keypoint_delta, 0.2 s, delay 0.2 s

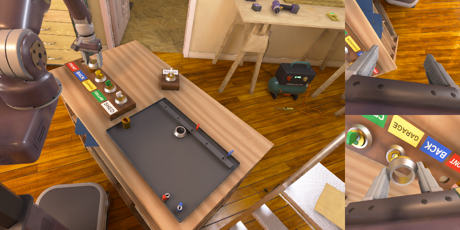R -337 624 849, 1 100 0, -99 1 16, 56. L -601 455 641, 0 100 0, -99 0 -11, 94. Base. Camera 1555, 6 76 65, 100 -7 0

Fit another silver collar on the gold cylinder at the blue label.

R458526555488501500510500501 L500500500500500500500500500
